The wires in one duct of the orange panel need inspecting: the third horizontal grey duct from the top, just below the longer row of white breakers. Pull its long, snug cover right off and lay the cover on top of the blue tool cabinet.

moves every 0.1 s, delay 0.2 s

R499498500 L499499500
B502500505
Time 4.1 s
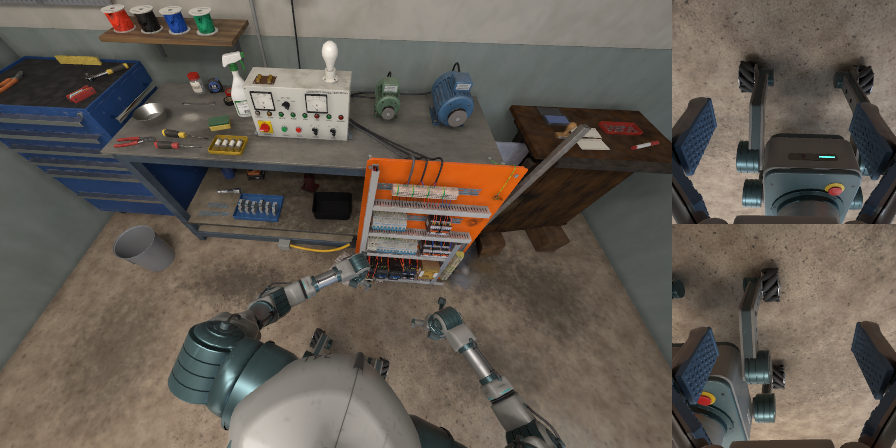C558 R589753287500600500592500460096e611676214 L521751335500600501592500460096e449689297 E523557

B506501519
B512503537
L499499500 B517504551
B520505560
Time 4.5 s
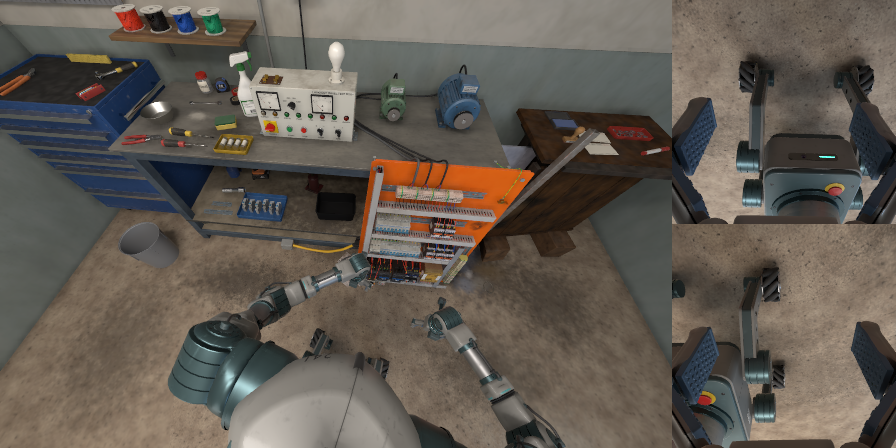C557 R588753288499600500592500460096e611676215 L520751335500600501592500460096e449689299 E523557

B520505563
R499498499 B519504561
B516503550
B511502536
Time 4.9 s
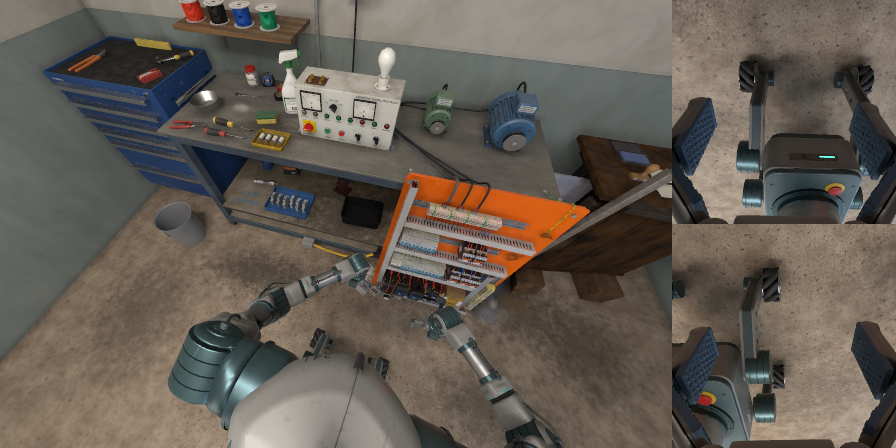C558 R588753288500600499592500460096e610676211 L520751334500600500592500460096e450689297 E523557

L500498499 B506501518
hold
hold
hold
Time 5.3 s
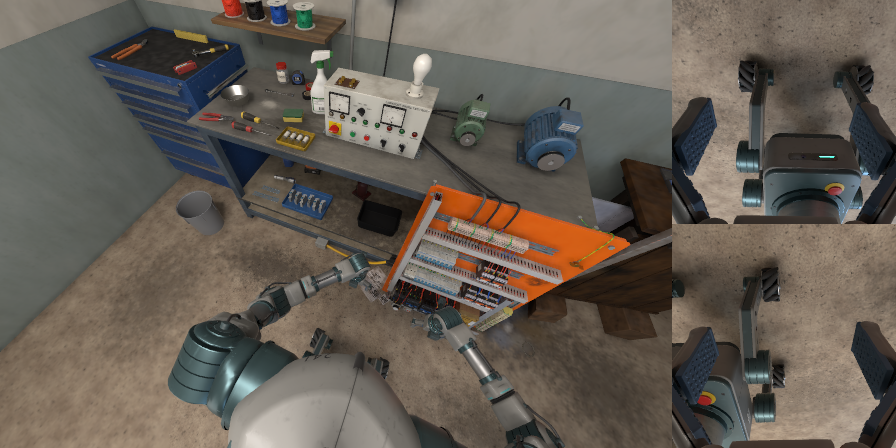C558 R589753287500600499592500460096e612676214 L521751334501600500592500460096e450689297 E523557

hold
hold
hold
E490499
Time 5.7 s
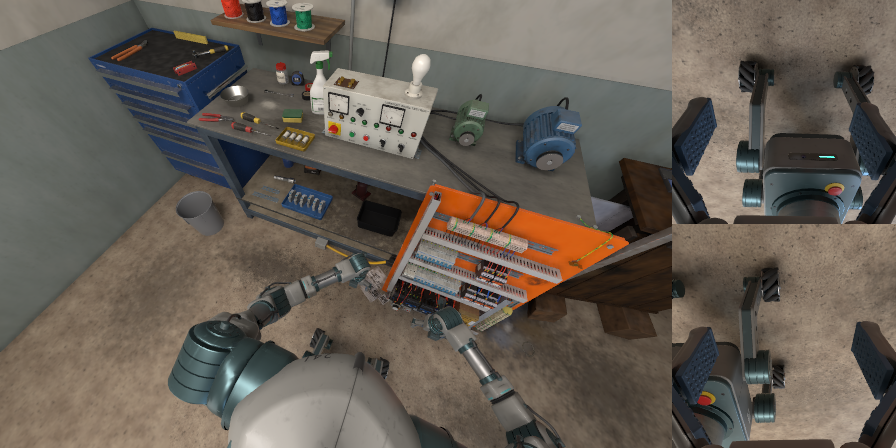C558 R589753287500600499592500460096e611676214 L521751334500600500592500460096e449689297 E523557

E468498
E436495
E404493
E377490
E358489
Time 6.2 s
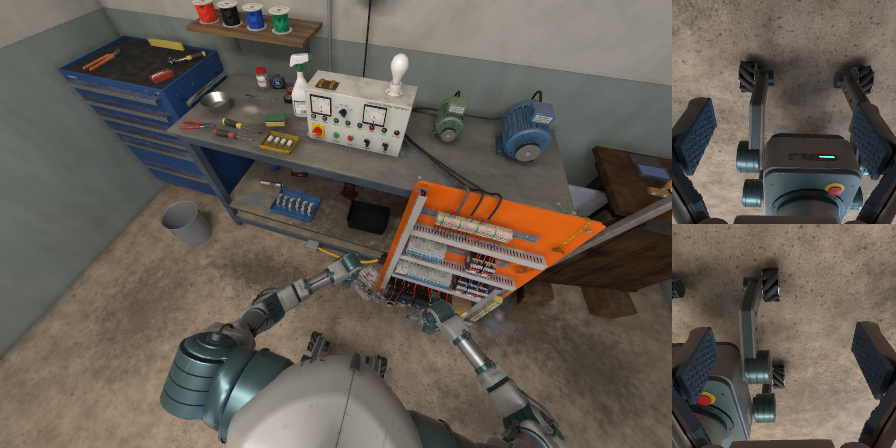C557 R582753297500600499596500471096e613676227 L509751336500600500596500471096e443689291 E517557

E351488
E355489
E370490
E395492
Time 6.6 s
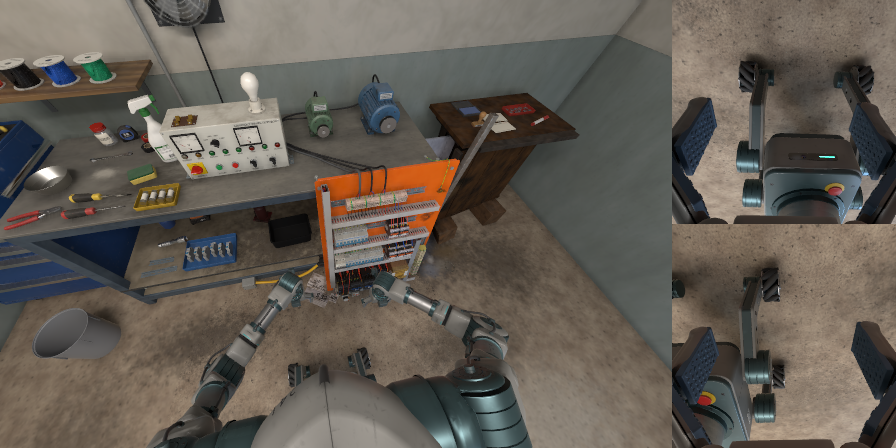C555 R535754330500600499596500527096e599677288 L453752324500600500596500527096e421689250 E484554

E428494
hold
hold
hold
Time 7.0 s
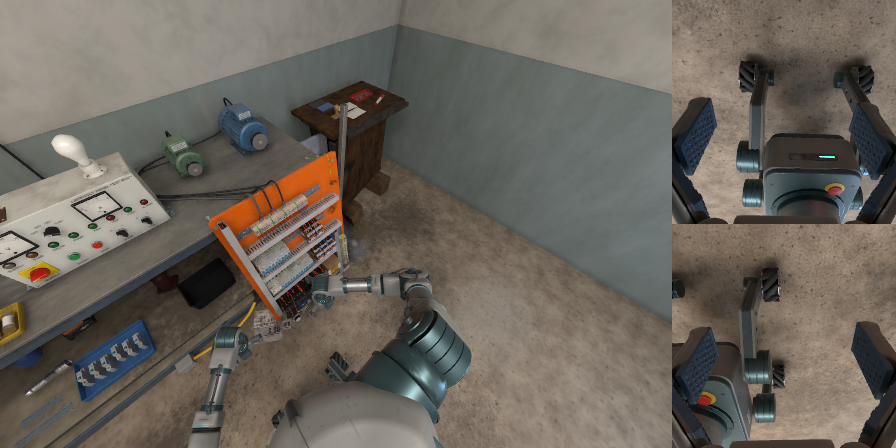C552 R484754335500600499571500570096e560678328 L415753290500600500571500570096e422690210 E455552

hold
hold
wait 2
R500499499 L500500499
R501503499e499507498 L501504499e503506502
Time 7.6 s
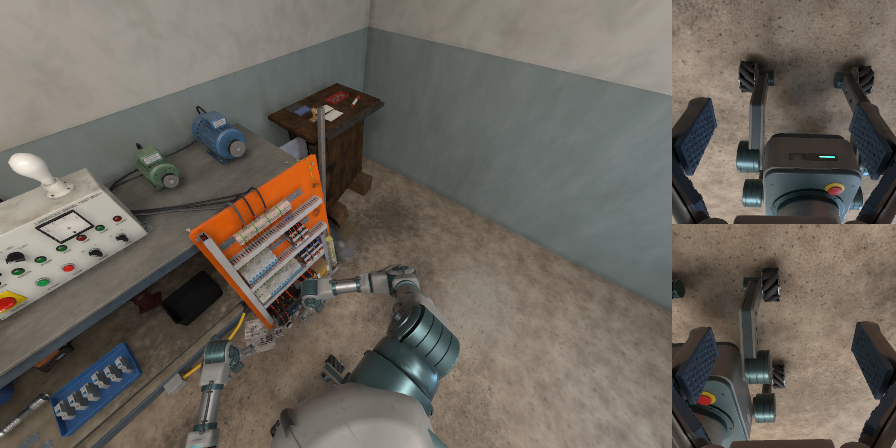C552 R478755333500600499567500574096e555678331 L412753284500600500567500574096e424690205 E452552

R501509498e500514496 L501509498e504513502
R501514498e500520496 L501514498e504519501
R500518499500500500500e499523497 L500518499500500500500e504522502
R501523498e498526497 L501523499e504524503
